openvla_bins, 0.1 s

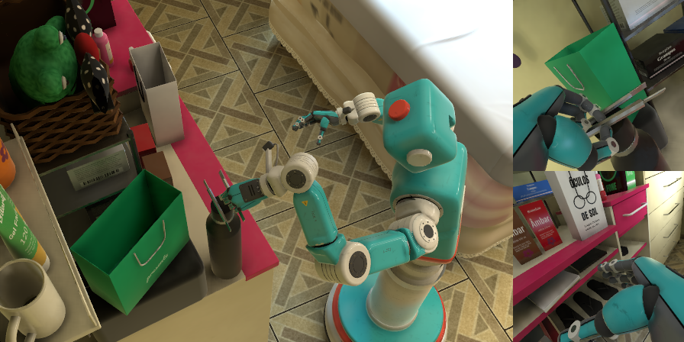R 127 -92 1593, -61 79 -9, -75 -54 38, 63, tips 10 -8 81, 14 69 82, 3 70 83, -8 70 80, -19 69 68. L -51 50 1213, -40 26 88, 85 -25 46, 1, tips 11 -21 71, 12 -35 73, 4 -29 45, -6 -27 39, -14 -27 36. Camera 2095, 1 -54 -84

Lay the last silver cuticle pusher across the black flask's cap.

128 128 128 128 128 128 255 128 128 128 128 128 128 128 128 128 128 128 128 128 128 128 127 129 128 128 128 128 0 128 128 128 128 128 128 128 128 128 128 128 128 128 128 128
